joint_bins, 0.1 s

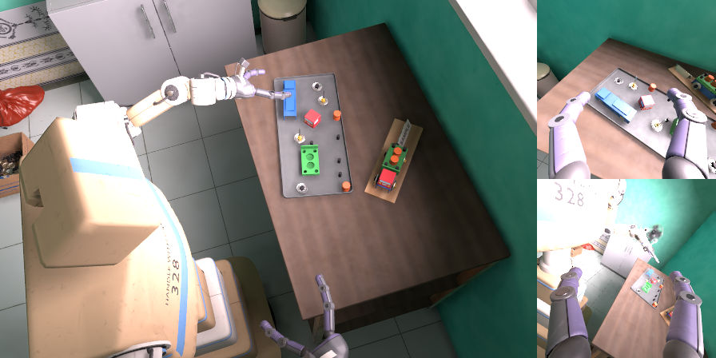R joints 49 60 -35 105 -65 56 111, 310 -180 336, -24 96 -17, 87 28 41, 126, tips 0 -74 146, 0 74 147. L joints -11 32 21 123 -30 -51 156, 455 473 175, 86 21 -47, 33 -92 19, 115, tips 0 69 146, 0 -63 147. Torso joints 538. Base. Camera 274 -342 1257, 7 43 -90, 96 -28 -6

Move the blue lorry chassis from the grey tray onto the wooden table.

128 128 128 128 128 128 128 255 128 128 128 128 128 128 135 126 105 121 178 117 98 198 128 122 128 128 130 128 128 128 128 128
